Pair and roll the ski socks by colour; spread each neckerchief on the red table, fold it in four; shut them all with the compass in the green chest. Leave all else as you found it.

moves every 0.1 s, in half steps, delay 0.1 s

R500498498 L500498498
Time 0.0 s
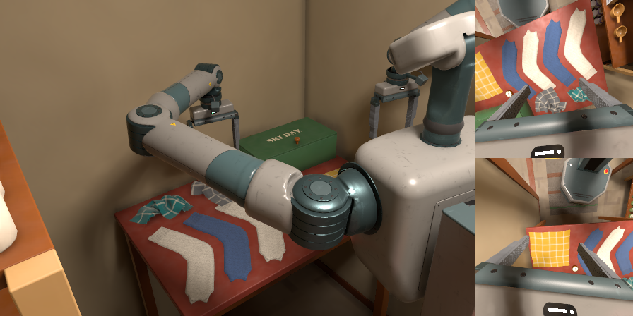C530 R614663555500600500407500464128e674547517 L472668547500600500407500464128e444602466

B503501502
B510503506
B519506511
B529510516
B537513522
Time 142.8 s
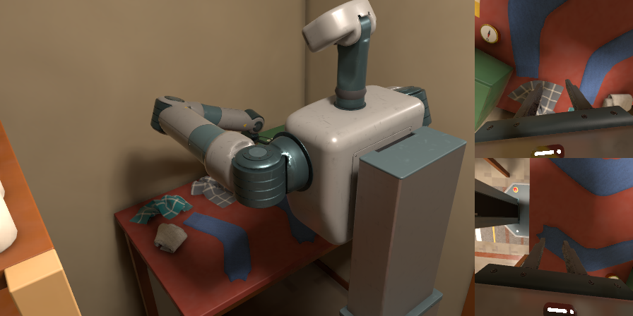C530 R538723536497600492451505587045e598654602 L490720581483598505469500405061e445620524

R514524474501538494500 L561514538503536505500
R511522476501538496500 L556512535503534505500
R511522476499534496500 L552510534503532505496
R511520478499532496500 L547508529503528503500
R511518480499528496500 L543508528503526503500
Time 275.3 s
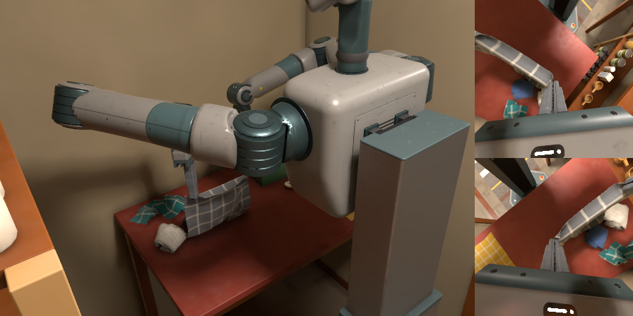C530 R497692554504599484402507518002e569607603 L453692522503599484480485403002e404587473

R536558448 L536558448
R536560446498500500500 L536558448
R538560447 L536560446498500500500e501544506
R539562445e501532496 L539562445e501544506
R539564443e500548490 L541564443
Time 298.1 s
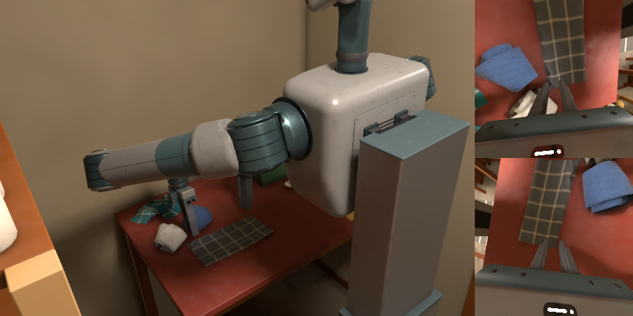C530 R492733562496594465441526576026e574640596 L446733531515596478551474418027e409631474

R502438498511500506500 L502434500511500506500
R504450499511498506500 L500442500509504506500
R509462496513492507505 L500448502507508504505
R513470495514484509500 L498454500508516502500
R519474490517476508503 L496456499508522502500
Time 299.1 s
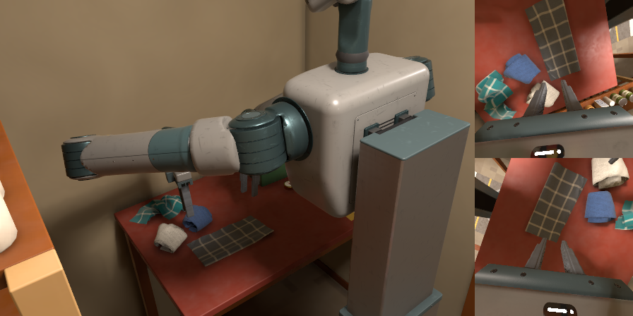C530 R496716559490598484423503564038e579628601 L445711532507599490533488406038e403617467

R528484484516460501500 L497470497506536499500
R523486487515466499500 L497474497504530501500
R521490488513472499500 L497478497504524501503
R514494493508482500500 L498484500502516500500
L500492500
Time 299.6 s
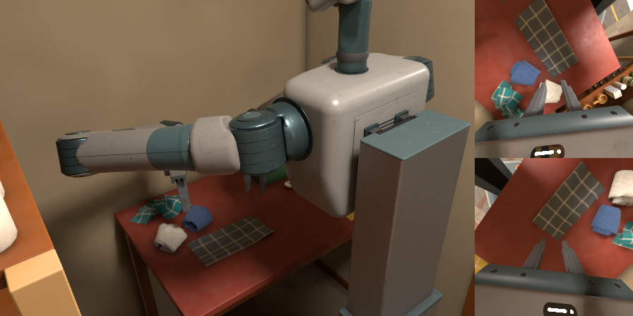C530 R501713557492599494409496540042e577624602 L443706531505600493510492401038e402613465

hold
hold
hold
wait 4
L503496497
hold
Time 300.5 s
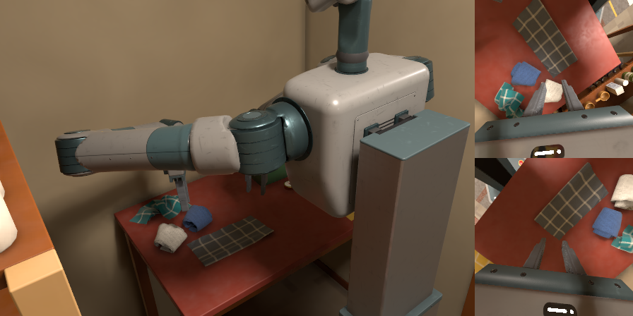C530 R502713556493600495407495537042e577623602 L443705531504600493506493400041e402613465

hold
hold
hold
R516492501500492500500 L520506504498508500500
R530486504500486498500 L537514508498516498500
R545480510498480498500 L555520512497524495500
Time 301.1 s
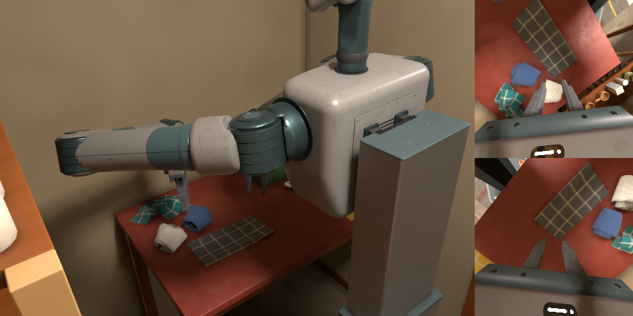C530 R503713556493600495406495535042e577623602 L444705531505600492504492400041e402613465

R555478512499476496500e534470513 L564522516497530495500
R561476513499472496500e542466515 L572524518497534495500
R565472514499470496500 L580526519495538495500
R568470515497468495500 L584528518495540493500
R572470516497468495500 L588530521496542491503e541522574
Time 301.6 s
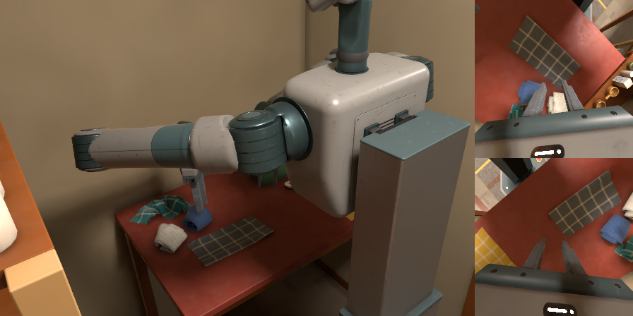C530 R514708559496600493402497517042e585617605 L458711535506599488482490402041e406617475

R574470516497468495500 L589530521496542491500e546526573
R572470516497466495500 L591532522496544491500e549528574
R572470516497466493500 L594534520496544489500e554534571
R570470515497468495500 L591534522496544489500
R569472513495470495500 L589534521498542489500
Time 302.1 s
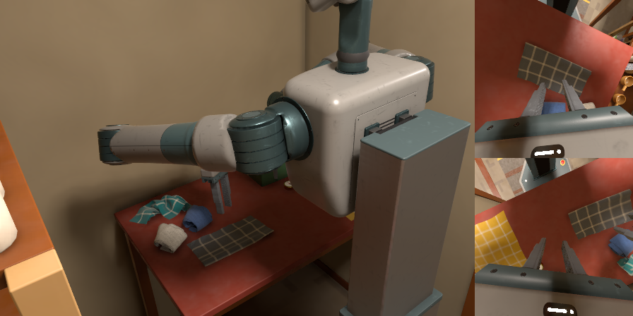C530 R528702563501600491400501493042e598611608 L476718540508598483452489413044e415623490

R563474512495470495500 L588536521498542489500
R559476511497472495500 L584536518498540489500
R553476511497476495500 L578536517498536489503
R545480508497480497500 L570536515498532489500
R536484506497482497500 L563536514500530490500
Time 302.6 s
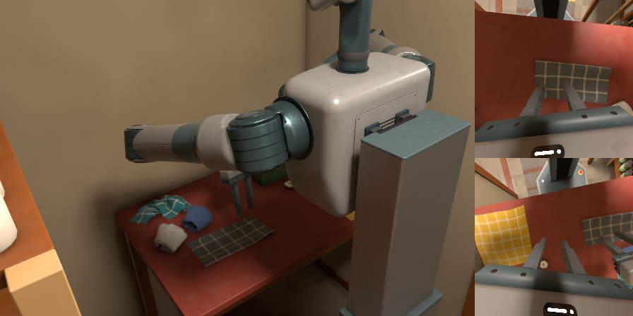C530 R541697566506599489404503474042e609605608 L493725545510597478428492431047e428630503

R524490503 L553536511500526492500
L545536508499522494500
L533536507499516496500
L522536503501510496500
L512536501
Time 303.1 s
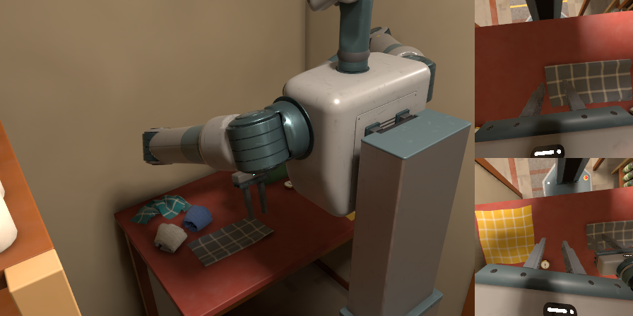C530 R545696567507599488405503468042e614604608 L503732547511596475418494443047e438636509

L504538499
L500538498
L500534498
L498528498
L500522498
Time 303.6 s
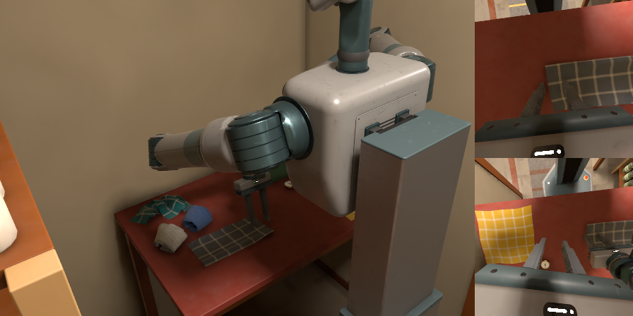C530 R545696567508599488405503468042e614604608 L504741547512596475417496445047e441641510

L501518496
L500512498
L498506498
hold
hold
hold
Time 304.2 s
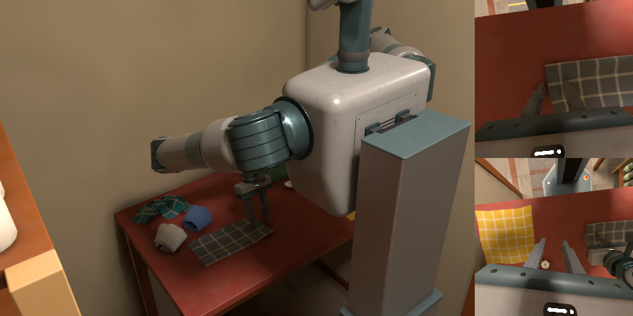C530 R545696567508599488405503468042e614604608 L504744547512596475417496445047e442643509

L498500498
R497498495
hold
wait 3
L495500495500500500496
L493500494500500500492
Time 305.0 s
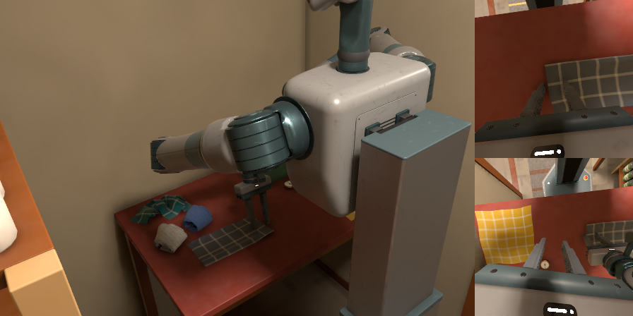C530 R545696567508599488405503468042e613604608 L504744547512596475417496445047e442644509

L491500492
L491500492500500500494
L490500492
L491500492500500500494
L491500492
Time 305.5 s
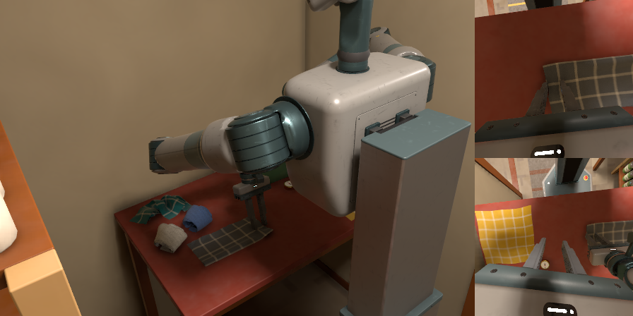C530 R545696567508599488405503468042e613604608 L503744547512596475417496445033e441643508

L493500492500500500494
L493500492
L493500492500500500494
L493500492
L493500492500500500495
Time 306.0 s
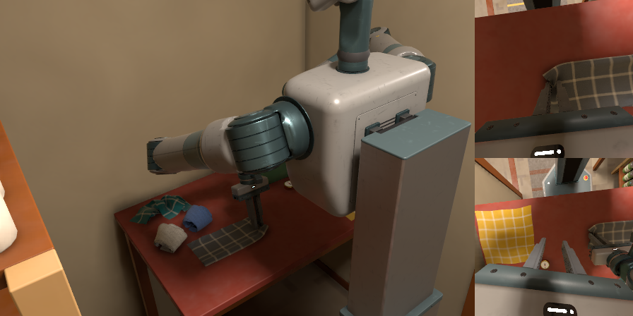C530 R545696567508599488405503468042e613604608 L502744546512596475417496445015e440643507

L493500494
R498498498 L493500494500500500497
L495500495
L497500495500500500505
hold
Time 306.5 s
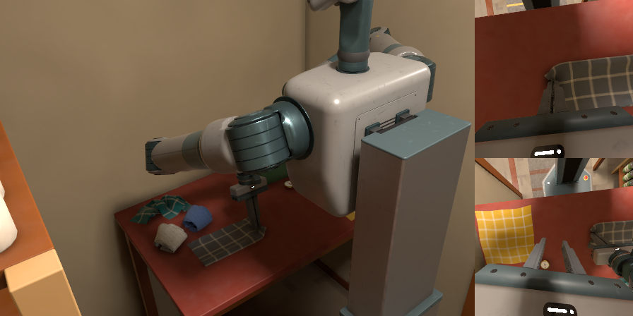C530 R545696567508599488405503468042e613604608 L501744545512596475417496445004e439643507

hold
L499500496500500500497
hold
hold
hold
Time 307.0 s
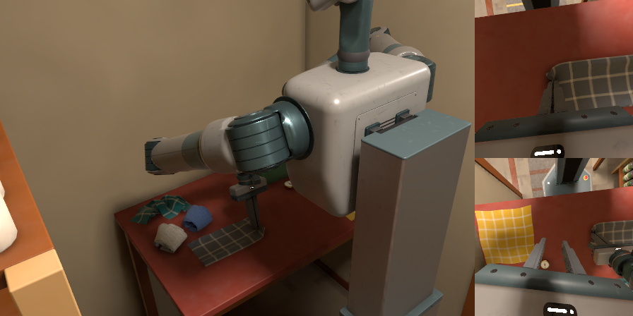C530 R544696567508599488405503468042e613604608 L500744545512596475417496445003e438643506

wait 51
L497486495503500497500
L495472493504498493500
L491460494506498489500
L491458492504498489500
L495468495
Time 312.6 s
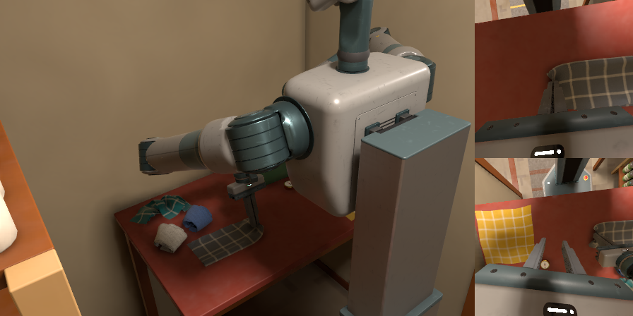C530 R544696567508599488405503468042e613604608 L500741544515596477417499444003e435641504

L499482496
hold
hold
hold
hold
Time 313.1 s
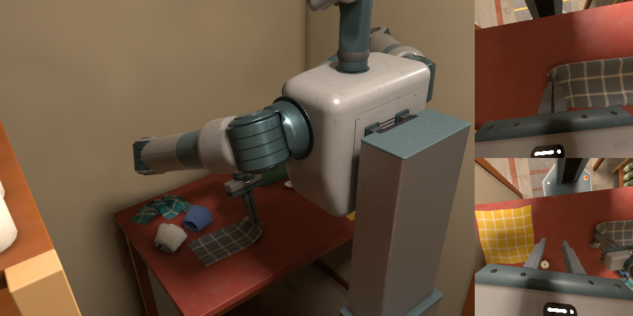C530 R544696567508599488405503468042e613604608 L499737544518596478417503444003e432640502

hold
hold
L497498495
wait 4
L491488494502500498500
L484476488503500495500
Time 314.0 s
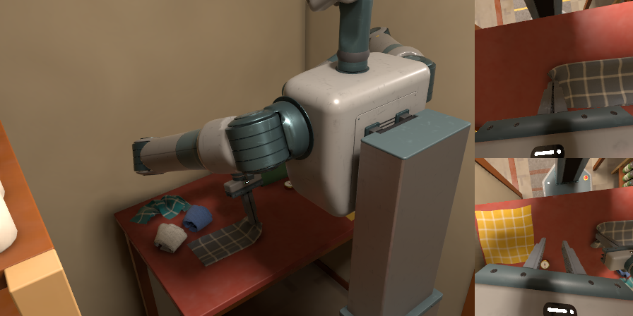C530 R544696567508599488405503468042e613604608 L499737543518596478417503444003e432640502

L473462482502498492500
L468456477502498490500
L464456476503498488500
L463460474503498488500
L461466473503498488500
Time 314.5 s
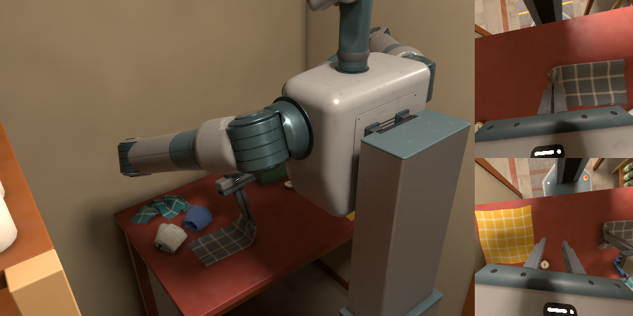C530 R544696567508599488405503468042e613604608 L494730540523595480418508443003e424636496

L457472470503498488500
L453476469503500486500
L448480466503498486500
L446484464503498486500
L444488463503498486500
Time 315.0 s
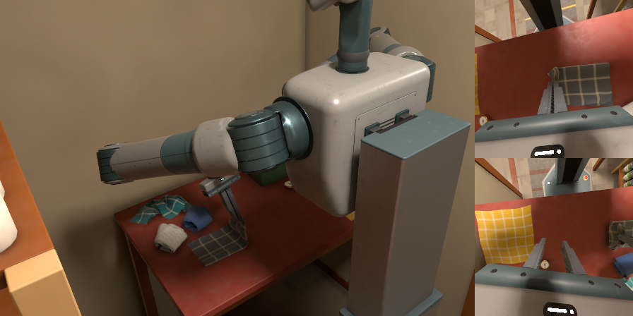C530 R544696567508599488405503468042e613604608 L483724534533593482420517443003e415633483

L444496463503498486500e468494438
L444506465503498486500
L444520463501498488500
L444528463501498488500
L446534464503500488500
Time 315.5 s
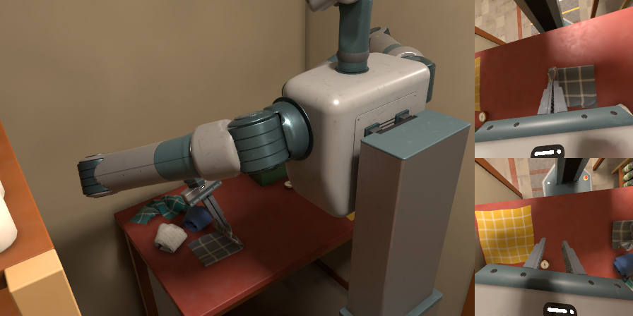C530 R544696567508599488405503468042e613604608 L473725528541590484422525442003e408632469

L450536467503500488500
L455538470504500491500
L460540475502498492500
L464540476502498492500
L468540479502498492500
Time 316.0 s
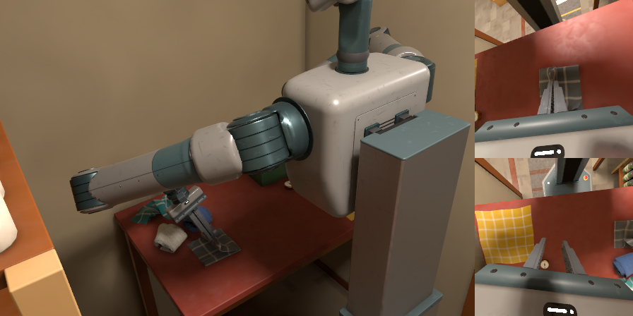C530 R544696567508599488405503468042e613604608 L462733521548586486425532442003e406636459

L472538480
L479532485503500497500
L486520489
R502498498
hold
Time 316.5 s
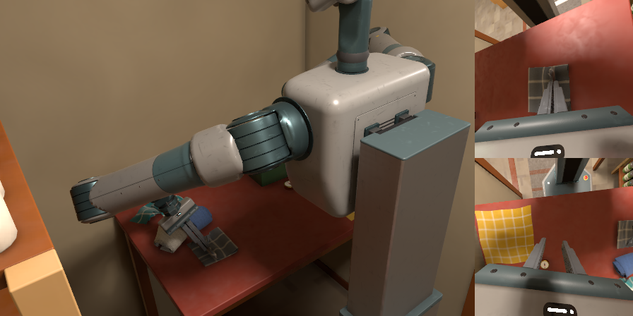C530 R544696567508599488405503468042e613604608 L457740518552585487427536442003e407640454

L500498498500500500500
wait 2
L500498498500500500507
L500498498500500500513
L498496498498500502500
L495496495497500503500
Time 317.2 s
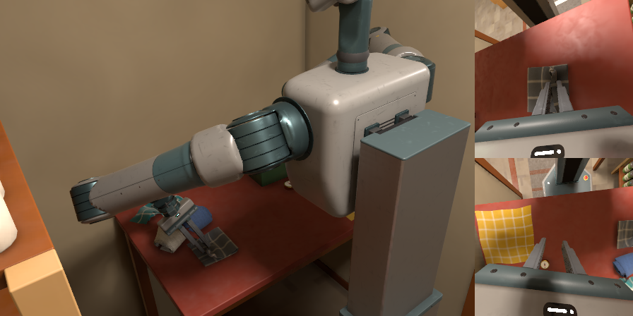C530 R544696567508599488405503468042e613604608 L457740518552585487427536442016e407640454

L490494492497500505500
L485496486496502507500
L475496482494502511500
L470498479491504512503
L472498480491504514500
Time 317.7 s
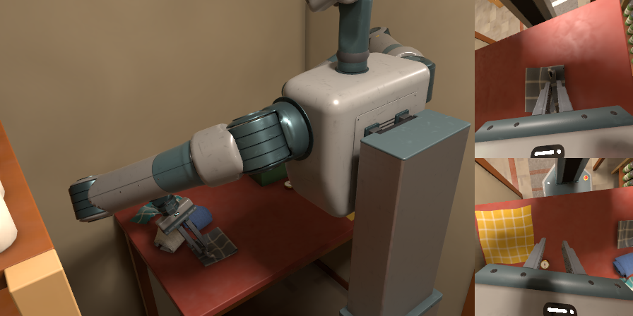C530 R544696567508599488405503468042e613604608 L454740516548586485425532442016e406638454

L476496480491504514500e496480518
L485480486491504514500e494476517
Re496494501 L490462492493504513507e492468517
L495438495493504513500
L497418495493502513504
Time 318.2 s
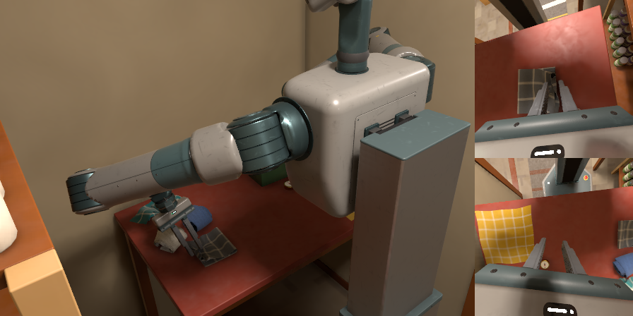C530 R544696567508599488405503468042e613604608 L449737513539589478421520442026e405634456

L499410496492502510500
L500412498492502510503
L503424505496500511500
L505436513499498514500
L511446527504494517500
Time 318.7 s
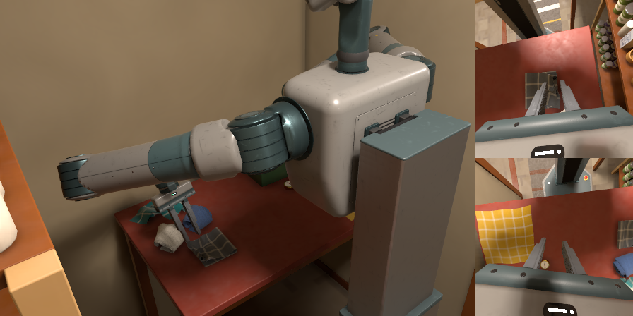C530 R544695567508599488405503468042e613603608 L449721513531591473419511442033e402624457

L514450540508492520504
L517454553511488523500
L519456562515486526500
L521460564517486526500e508474547
L519464562519486525503e510474547
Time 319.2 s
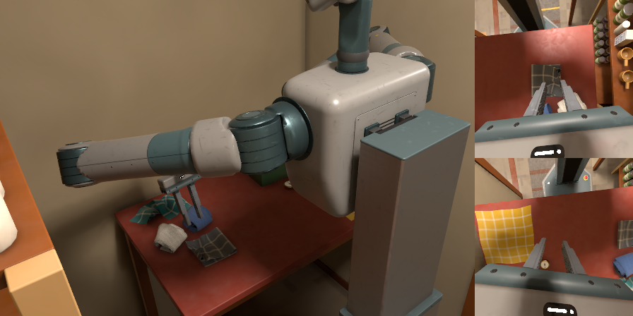C530 R544696567508599488405503468042e613603608 L451711521519596480422503438037e402618462

L517470553518488522500
L513474544515488517500
L511482527
L505490513505496505500
hold
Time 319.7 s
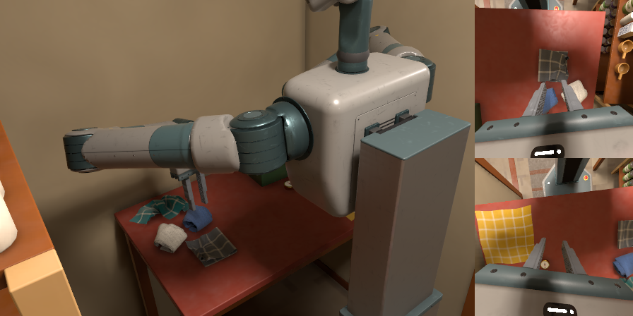C530 R544696567508599488405503468042e613603608 L454705531506599491427498431040e404614470

hold
hold
L490506510502494500500
L476512524502486502500
L463520537502478502500
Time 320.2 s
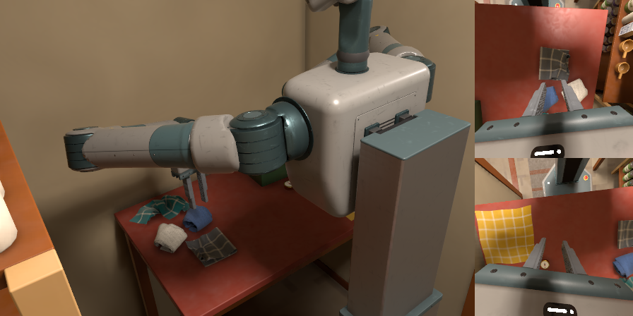C530 R544696567508599488405503468042e613603608 L453705533505600493429499430040e404614471

L458524544501474504500
L453528549503470505500
L450530553505468505500
L447530556505466505500
L445532558505464503500
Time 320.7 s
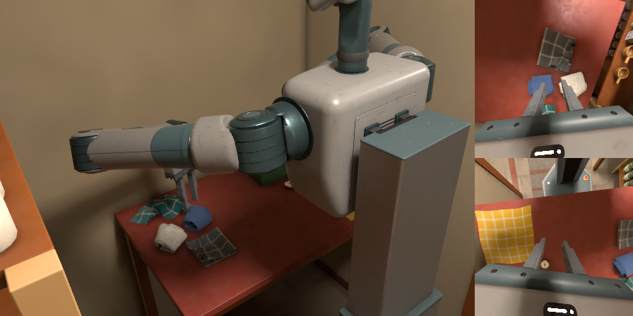C530 R544696567508599488405503468042e613603608 L444711543503600495444498417040e405617473

L442532559505464503500
L442534559505464503500
L442532561505464505500
L442532559505464505500
L447530556505466503500
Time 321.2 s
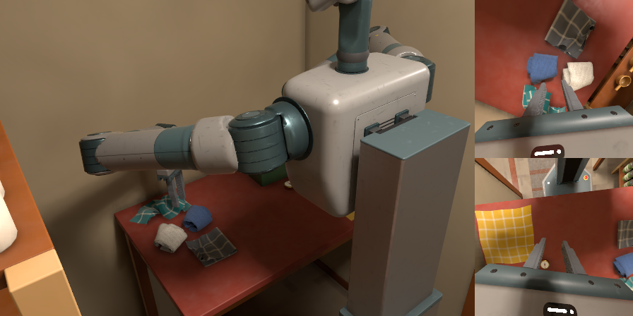C530 R544696567508599488405503468042e613603608 L433717554503600498465499406040e409622478

L448530552505468503503
L453526549505470503500
L456524544505472503500
L463520537503476503500
L471516531503480503500
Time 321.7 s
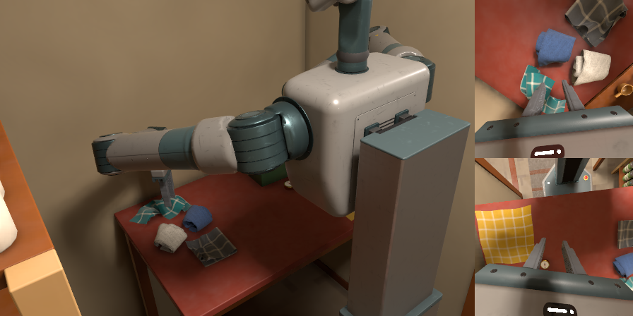C530 R544696567508599488405503468042e613603608 L422724566501600501489501401043e413626485

L481508520
hold
hold
hold
hold
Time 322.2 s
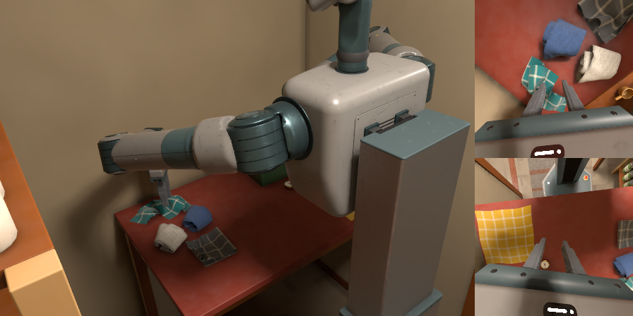C530 R544696567508599488405503468042e613603608 L418726570500600502496502400043e416628488

hold
L502518498
L502540498
L502562498
L500570498
L498568498
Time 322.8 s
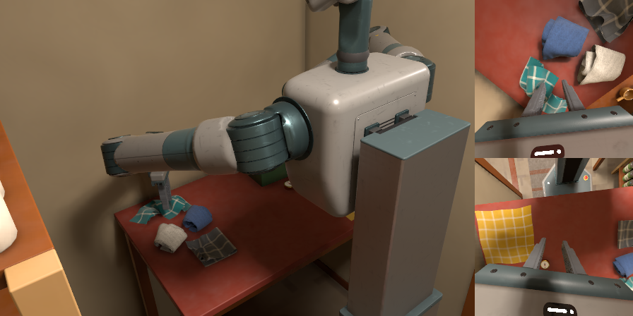C530 R544696567508599488405503468042e613603608 L419731570500600502496502400043e418631489

L501560496
L500542498
L500528498
L500516500
L502512498
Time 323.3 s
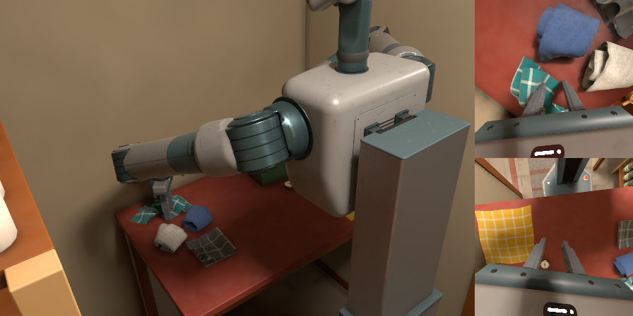C530 R544696567508599488405503468042e613603608 L418743570500600502496502400043e422638491

hold
hold
L500500498500500500497
L500498498500500500509
hold
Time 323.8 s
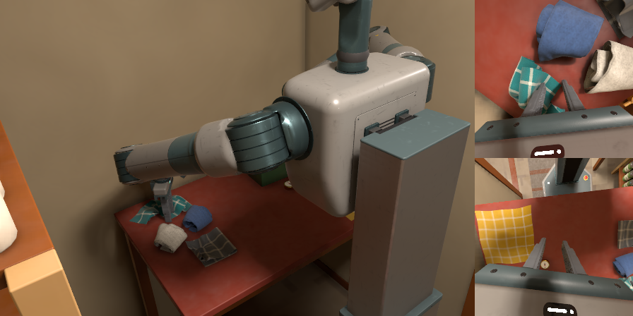C530 R544696567508599488405503468042e613603608 L418745570500600502496502400042e423639492

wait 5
L503496497
hold
hold
hold
L500498502500500500497
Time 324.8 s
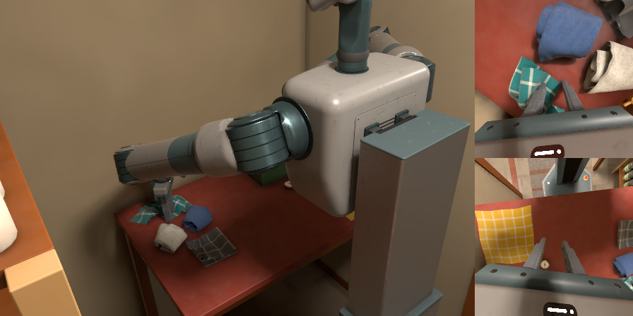C530 R544696567508599488405503468042e613603608 L419745570500600502496502400042e423639492

L501498504502500500493
L502498509
L503498507500500500495
L503498507
L501498504500500500495
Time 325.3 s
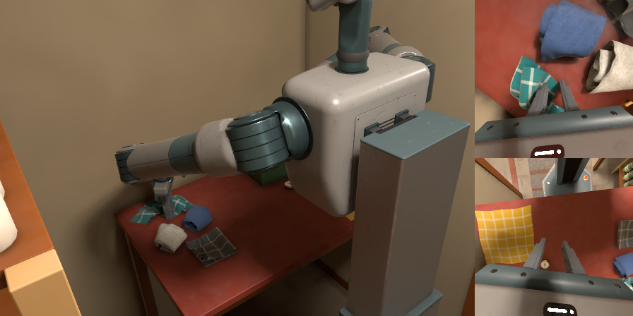C530 R544696567508599488405503468042e613603608 L419745571500600503496503400030e423639493

L501498504
L501498504500500500494
L501498504
L501498504500500500495
L501498504
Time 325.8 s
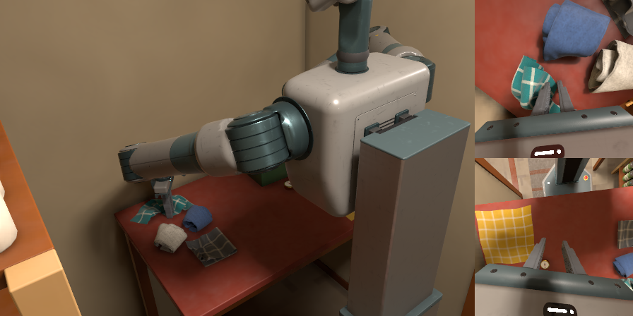C530 R544696567508599488405503468042e613603608 L419745573500600502496502400014e425639494

L502498502502500500496
L502498502
L502498502500500500497
hold
L502498500500500500505
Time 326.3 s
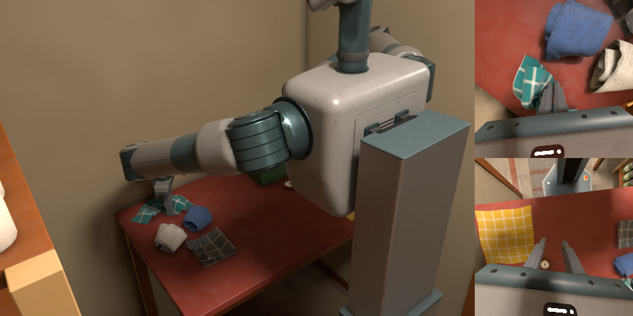C530 R544696567508599488405503468042e613603608 L419745574500600503496503400004e426639495

hold
hold
L500498498500500500497
hold
L500498498500500500505
